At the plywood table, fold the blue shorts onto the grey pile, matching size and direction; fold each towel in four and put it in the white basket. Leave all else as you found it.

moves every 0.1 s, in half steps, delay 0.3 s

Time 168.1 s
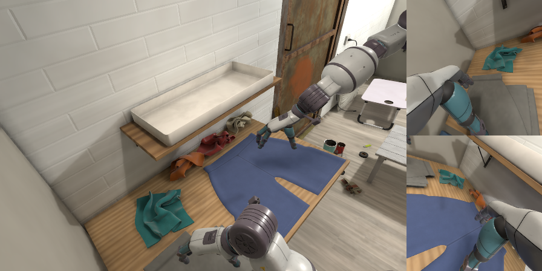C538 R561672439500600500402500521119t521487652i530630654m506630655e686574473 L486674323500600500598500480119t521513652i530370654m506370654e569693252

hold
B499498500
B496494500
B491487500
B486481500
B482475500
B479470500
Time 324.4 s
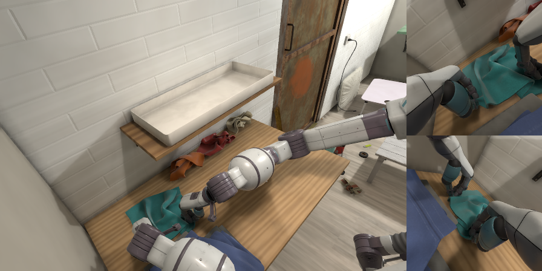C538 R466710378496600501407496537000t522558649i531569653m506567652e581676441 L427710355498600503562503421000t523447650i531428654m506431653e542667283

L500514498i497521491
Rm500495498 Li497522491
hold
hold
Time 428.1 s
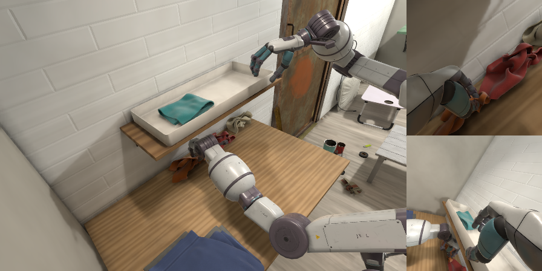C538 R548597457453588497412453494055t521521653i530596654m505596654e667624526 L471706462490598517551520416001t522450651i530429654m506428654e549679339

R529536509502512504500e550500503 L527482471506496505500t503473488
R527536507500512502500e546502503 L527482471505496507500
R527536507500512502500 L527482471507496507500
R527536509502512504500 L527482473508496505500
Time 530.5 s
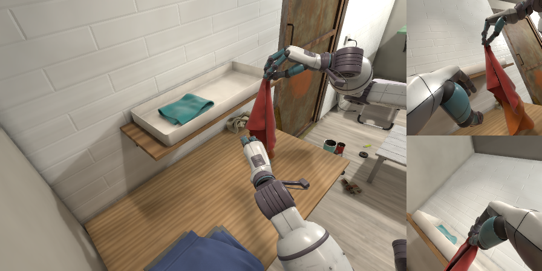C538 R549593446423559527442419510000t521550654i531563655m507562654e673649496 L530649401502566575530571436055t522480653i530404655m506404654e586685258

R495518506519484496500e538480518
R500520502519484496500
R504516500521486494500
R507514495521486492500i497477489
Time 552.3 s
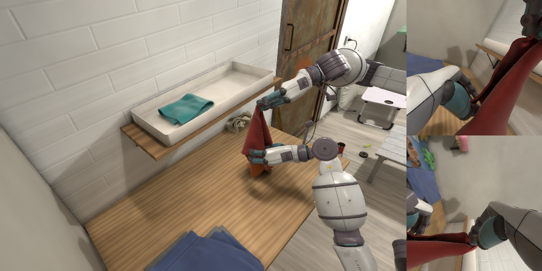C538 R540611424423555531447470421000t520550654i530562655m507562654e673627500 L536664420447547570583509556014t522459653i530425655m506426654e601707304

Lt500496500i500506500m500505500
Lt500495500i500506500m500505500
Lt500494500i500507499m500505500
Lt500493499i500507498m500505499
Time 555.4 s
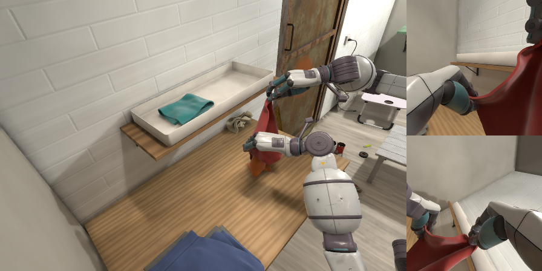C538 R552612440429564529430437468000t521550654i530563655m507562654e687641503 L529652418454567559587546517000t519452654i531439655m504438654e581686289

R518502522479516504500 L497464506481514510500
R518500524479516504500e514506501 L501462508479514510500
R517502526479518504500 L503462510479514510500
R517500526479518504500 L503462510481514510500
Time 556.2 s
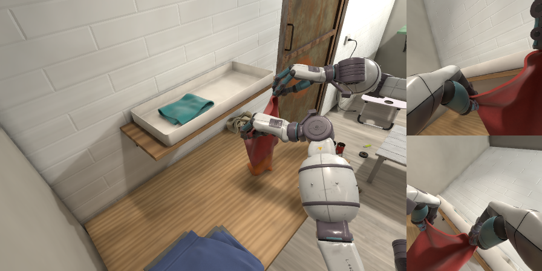C538 R560613450432569525430429506000t521550654i530563655m507562654e694646503 L527638420453575546579559485000t519452654i531439655m504438654e571668287

hold
hold
R500500500
hold
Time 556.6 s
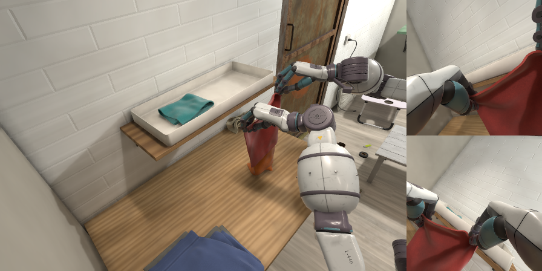C538 R563613454433570522433429522000t521550654i530563655m507562654e696648503 L528632421451578540574561472000t519452654i531439655m504438654e567658288

hold
R505496509494504501500 L503484506496504504500
R510492515490508503500 L507470513491508507500
R514490520487510505500 L510460517489510509500
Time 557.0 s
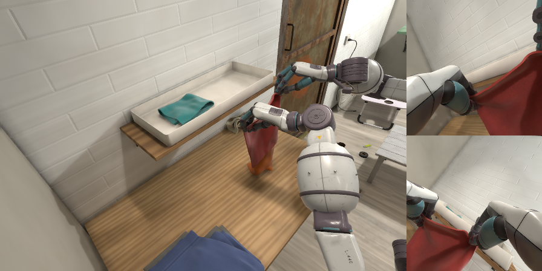C538 R563613454433570523433429522000t521550654i530563655m507562654e696648503 L528632421452578540574561471000t519452654i531439655m504438654e567658288

R516492522487512505500 L514462518487508509500
R516492522487512505500 L512460515487508509500
R514492520487512505500 L512462515487508509500e487456513
R514490520487510505500 L510460515489510509500
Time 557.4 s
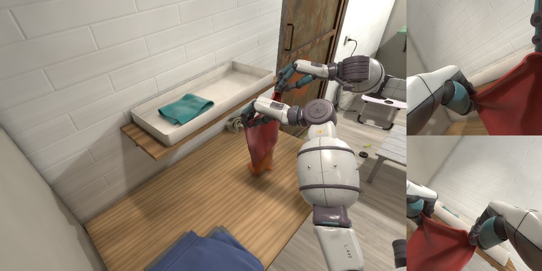C538 R565612457432570522436429529000t521550654i530563655m507563654e697648503 L529627423450578538570562465000t519452654i531439655m504438654e565654290

R514492520487510505500e512496503 L510460515489510509500
R514492522489512505500 L510462517489510507500
R516490522489512505500 L512462517487508507500
R516492520487512505500 L510460515487508509500
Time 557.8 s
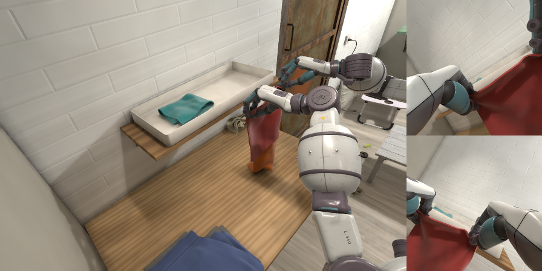C538 R568610461432570520441430540000t521550654i530563655m507563654e699649503 L531619426447578534564563455000t519452654i531439655m504438654e563646293

R514492520487510505500 L511464513489508509500
L505476509493506505500
R504498504498504500500
hold
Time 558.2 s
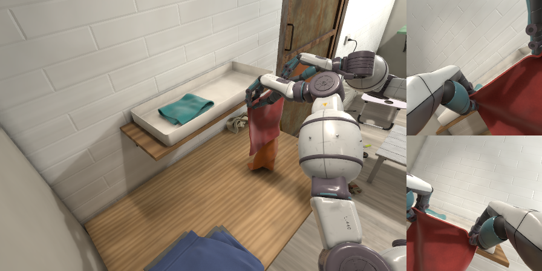C538 R571608465431569520447432551000t521550654i530563655m507563654e701649504 L533611430445578531557562446000t519452654i531439654m504438654e561638297

R500500500
hold
hold
hold
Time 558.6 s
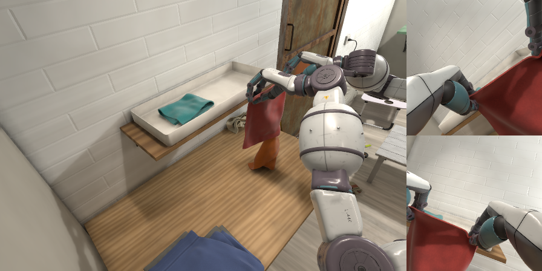C538 R572608467430569519449433555000t521550654i530563655m507563654e701649504 L534608431444577530554561442000t519452654i531439654m504438654e561635298

hold
hold
hold
hold
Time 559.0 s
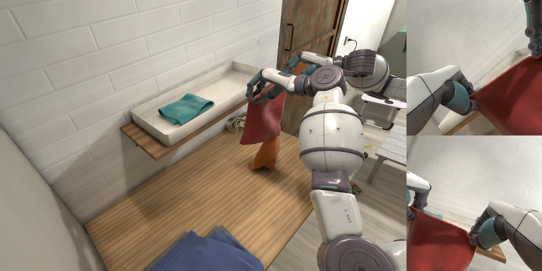C538 R572608467430569519449433555000t521550654i530563655m507563654e701649504 L534608431444577530554561443000t519452654i531439654m504438654e561635298

hold
hold
hold
hold
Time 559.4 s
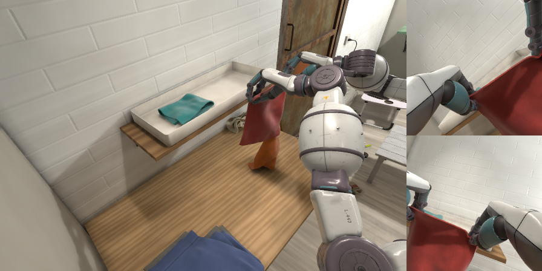C538 R572608467430569519449433555000t521550654i530563655m507563654e701649503 L534608431444577530554561443000t519452654i531439654m504438654e561635298

hold
hold
hold
hold
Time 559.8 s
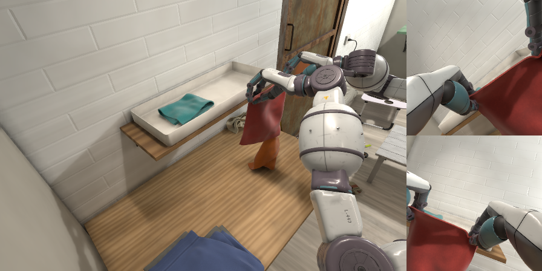C538 R572608467430569520449433555000t521550654i530563655m507563654e701649503 L534608431444577530554561443000t519452654i531439654m504438654e561635298

hold
R503490506502500500500 L504490502504500502500
R507480509504500502500 L507480507506500503500e499492506
R511472511504500502500 L509474509506502505500e499488506
R511474511504500502500 L509474511506502505500e499490508
R511474511504500502500 L509476509506500505500e499494510
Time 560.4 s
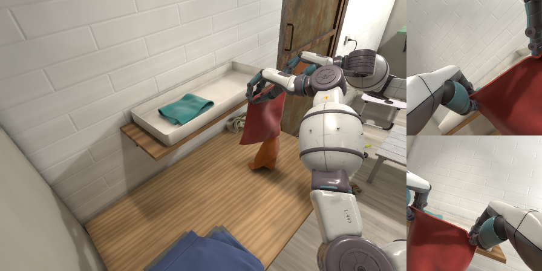C538 R572607467430569520449433554000t521550654i530563655m507563654e702648504 L535606432443576531553563443000t519452654i531439654m504438654e561634299

R509476513504500502500 L507476509506500505500e499494508
R509472513504500504500 L507474509508500505500
R509472511 L509474511508500503500
R511476511504500502500 L511476511506502503500
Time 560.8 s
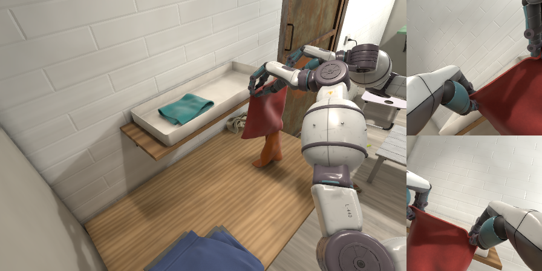C538 R574602469429567521450431552000t521550654i530563655m507563654e703646505 L537602434441574534551566445000t519452654i531439654m504438654e560633300

R509476513504500502500 L509476511506502505500
R509474513504500504500e515484506 L509476509506500505500
R509472511 L509476509508500505500
R511474511504500502500 L509474511508502505500
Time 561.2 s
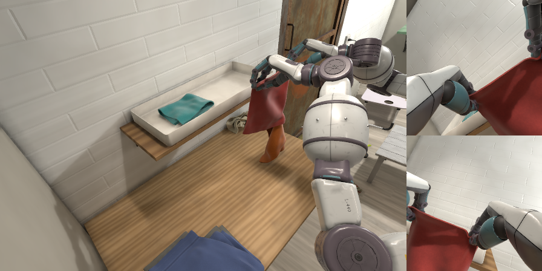C538 R576596471428565523452429551000t521550654i530563655m507563654e705644505 L538596436440571537550569448000t519452654i531439654m504438654e561632303

R509476511504500502500 L509476511506502505500
R505484507 L505486507
hold
R500500500
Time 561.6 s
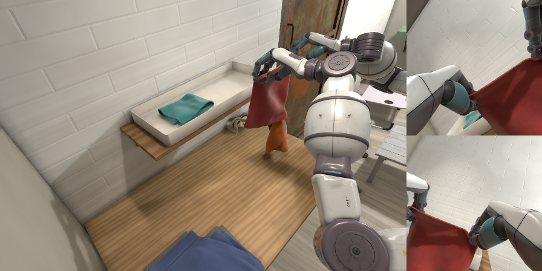C538 R578591474426563524453427549000t521550654i530563655m507563654e708641506 L540591439438567541547573451000t519452654i531439654m504438654e561631305

hold
hold
hold
R498514496 L496514496e499502488
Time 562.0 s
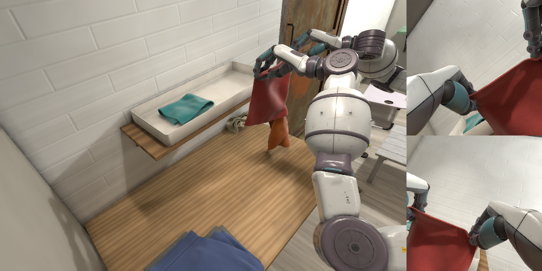C538 R578589475426562524454426548000t521550654i530563655m507563654e708640506 L541589440437566541546574451000t519452654i531439654m504438654e561630307

R493530491498500500500 L493528491498498500500
R489538489496500498500 L489536487496498498500
R489536489496502498500 L489536489496498498500
R491534489496502498500 L489534489496500500500
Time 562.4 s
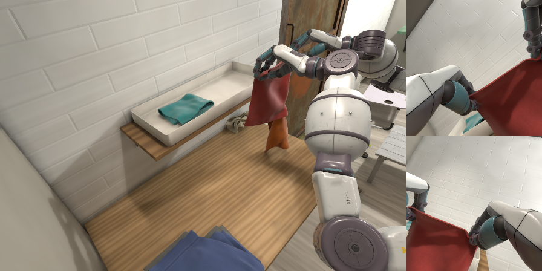C538 R578590475426562524454426548000t521550654i530563655m507563654e708640506 L541590439437566542546574451000t519452654i531439654m504438654e561631306

R493536489 L491536489496500500500
R493536489498500498500 L491536489496498498500
R491536487496500498500e500510498 L493534489496498498500e500510484
R491534489496500498500e498510498 L491534489496498498500
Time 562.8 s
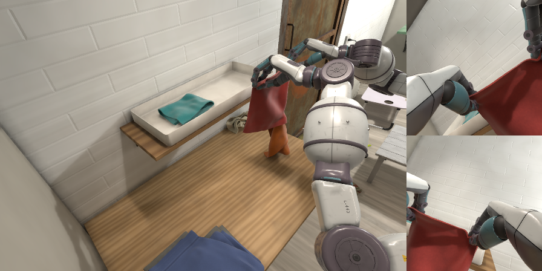C538 R576598472427564523453428550000t521550654i530563655m507563654e707644505 L539597437437567539547573450000t519452654i531439654m504438654e561634302

R491534489498500496500 L489534487496498500500
R488530485498500496500 L486532484494500499500
R484526480496502498500 L484528482494500497500
R480526478496502498500 L480524480
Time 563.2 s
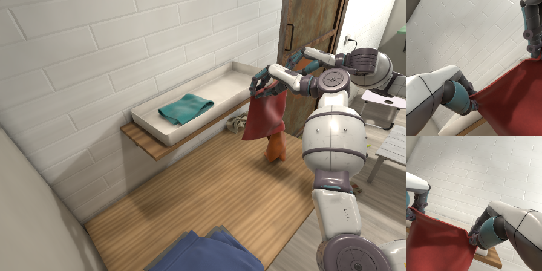C538 R574605470428565522452429552000t521550654i530563655m507563654e707647505 L537605435438569537549571449000t519452654i531439654m504438654e561637299

R480526478 L480524478498498498500
R480524480498500498500 L480524478496498500500
R482524480496500498500 L482526478
R482526480496500498500 L482526478496500500500
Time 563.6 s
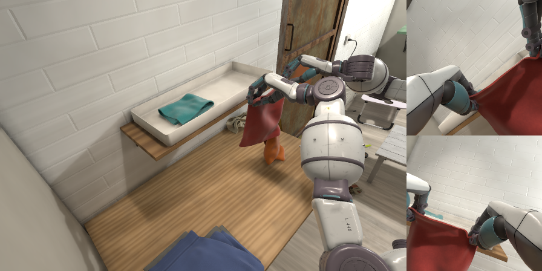C538 R571611466429568521450432553000t521550654i530563655m507563654e702651503 L534611431439571534550569447000t519452654i531439654m504438654e561640295

R482524478498500498500e477512492 L480524478496498498500e501502474
R482524478498500498500 L480522480496498498500
R482524478496500498500 L480524480496500498500
R482526480496500498500 L482526478496500498500
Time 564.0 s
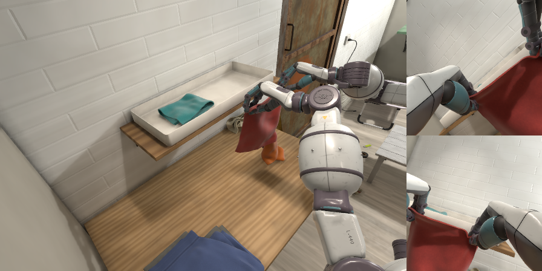C538 R567617462430569519449433555000t521550654i530563655m507563654e696655501 L530617426439572532551567446000t519452654i531439654m504438654e562643290

R480526480498500496500 L482526478496498498500
R480526480498500496500 L480526478496498500500
R482524478496502498500 L480524480496498500500
R482524478496502498500 L480524480496500498500
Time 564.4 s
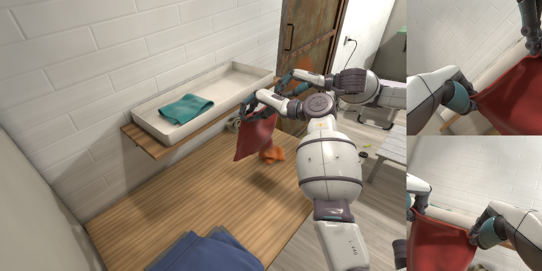C538 R563622457431570518448435556000t521550654i530563655m507563654e691658498 L526622422439574529552565445000t519452654i531439654m504438654e562644285

R482524478 L482524480496500498500e503500474
R480522478498500498500 L478522476496498498500
R478520478496500498500e475508489 L478520476496498498500
R476520477496500496500 L478522478496500498500
